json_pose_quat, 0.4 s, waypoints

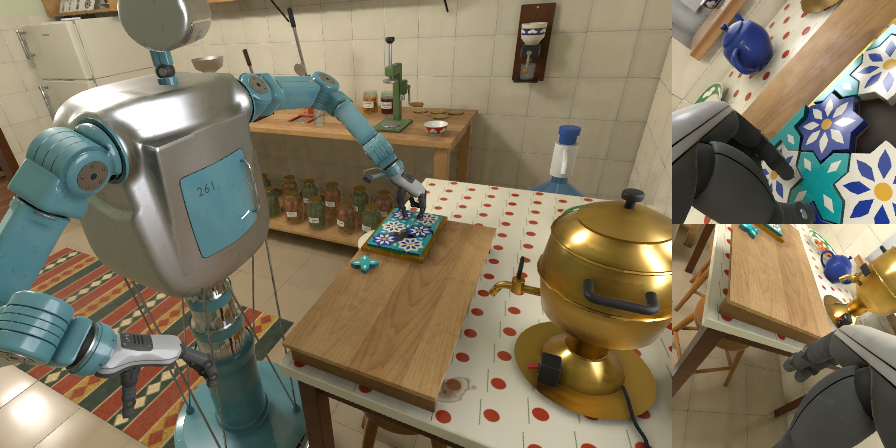R 307 -369 196, 0 0 -100, 57 82 0, 96, tips 15 -12 123, 21 106 124, 4 106 125. L 433 440 111, 0 8 -100, -100 0 0, 14, tips 15 -27 124, 15 -67 125, 6 -43 71. Base. Camera 750 -607 694, -42 77 -48, 89 45 -8
{"right": {"position": [0.307, -0.369, 0.196], "rotation": [0.001, 0.300, 0.954, -0.001], "gripper": 0.096, "thumb": [0.015, -0.012, 0.123], "index": [0.021, 0.106, 0.124], "middle": [0.004, 0.106, 0.125]}, "left": {"position": [0.433, 0.440, 0.111], "rotation": [0.029, -0.707, 0.707, 0.027], "gripper": 0.014, "thumb": [0.015, -0.027, 0.124], "index": [0.015, -0.067, 0.125], "middle": [0.006, -0.043, 0.071]}, "base": [0.000, 0.000, 0.000]}

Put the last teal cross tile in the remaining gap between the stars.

{"left": {"position": [0.420, 0.348, 0.134], "rotation": [0.019, -0.532, 0.846, 0.011], "gripper": 0.018, "thumb": [0.015, -0.024, 0.124], "index": [0.015, -0.070, 0.125], "middle": [0.006, -0.044, 0.074]}}
